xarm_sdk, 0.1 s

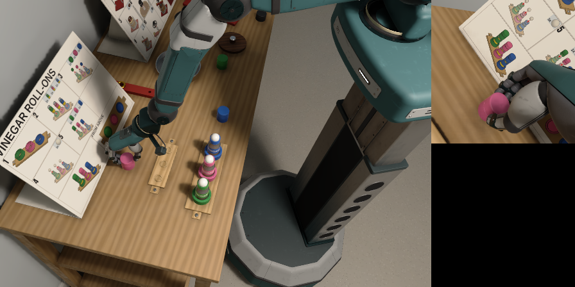R 637 -63 40, -1 0 -100, 99 -13 -1, 31, tips 15 22 124, 24 69 126, 6 68 125. Base. Camera 577 514 987, -18 -52 -84, -97 22 8
arm.set_servo_cartesian([636.6, -62.8, 40.2, -179.7, 0.0, 82.3])
arm.set_gripper_position(276)
arm.move_thumb(14.5, 22.4, 124.4)
arm.move_index(24.4, 68.7, 125.7)
arm.move_middle(6.4, 68.4, 124.8)
base.move(0.0, 0.0, 0.0)

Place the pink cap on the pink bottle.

arm.set_servo_cartesian([634.7, -61.8, 61.1, -179.6, -0.1, 82.5])
arm.set_gripper_position(145)
arm.move_thumb(16.5, 39.3, 120.3)
arm.move_index(23.1, 58.8, 123.5)
arm.move_middle(5.6, 61.4, 122.8)
base.move(0.1, 0.0, 0.0)
